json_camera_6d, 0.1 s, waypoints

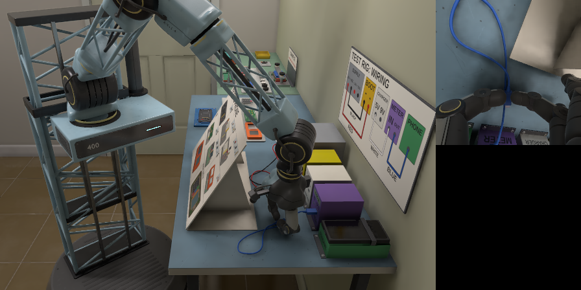R 165 209 998, -4 78 63, -33 -60 73, 6, tips 0 -15 158, 30 100 174, 0 14 160, -30 100 174. Base. Camera 683, 1 -87 -49
{"arm": {"position": [0.165, 0.209, 0.998], "rotation": [-0.945, 0.175, -0.278, -0.326, -0.602, 0.729], "gripper": 0.006, "thumb": [0.000, -0.015, 0.158], "index": [0.030, 0.100, 0.174], "middle": [0.000, 0.014, 0.160], "ring": [-0.030, 0.100, 0.174]}, "base": [0.000, 0.000, 0.000]}

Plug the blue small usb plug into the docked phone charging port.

{"arm": {"position": [0.165, 0.212, 0.998], "rotation": [-0.945, 0.176, -0.277, -0.326, -0.602, 0.729], "gripper": 0.000, "thumb": [0.000, -0.014, 0.156], "index": [0.030, 0.101, 0.174], "middle": [0.000, 0.010, 0.158], "ring": [-0.030, 0.101, 0.174]}, "base": [0.000, 0.000, -0.001]}
